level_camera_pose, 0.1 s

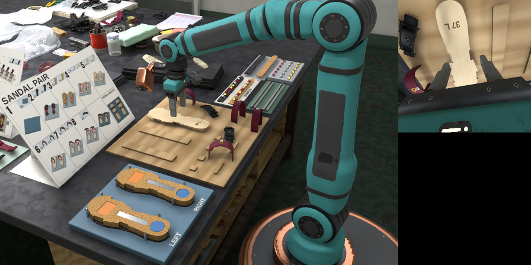R -81 731 1254, 0 100 -1, -40 -1 -92, 64. Camera 805, -1 55 83, 100 1 0
R480683564500600499460499408064

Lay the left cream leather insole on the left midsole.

R480686566500600500456500410064
